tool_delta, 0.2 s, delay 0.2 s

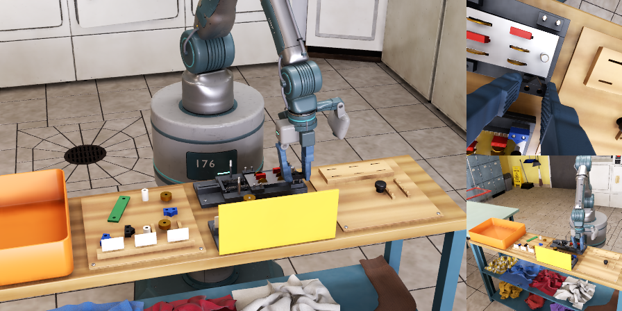R 171 869 1478, 7 100 1, 97 -7 24, 31. Base. Camera 1725, 0 48 87, 100 0 0

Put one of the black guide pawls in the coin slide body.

R500499508500500500494 B500500500
